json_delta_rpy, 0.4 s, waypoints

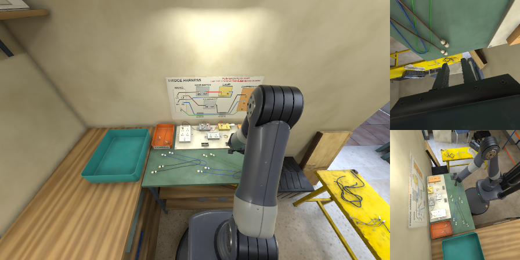R 444 -198 85, 9 -68 -72, 99 13 0, 28. Base. Head 0 45. Camera 22 153 728, 71 0 -71, 0 -100 0

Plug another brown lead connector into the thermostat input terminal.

{"arm": {"position": {"x": -31.4, "y": -53.4, "z": -16.3}, "rotation": {"roll": -10.2, "pitch": -1.1, "yaw": 11.4}}, "base": {"forward": 0.0, "left": 0.1, "turn_left": 0.0}, "head": {"pan": -0.2, "tilt": 0.0}}
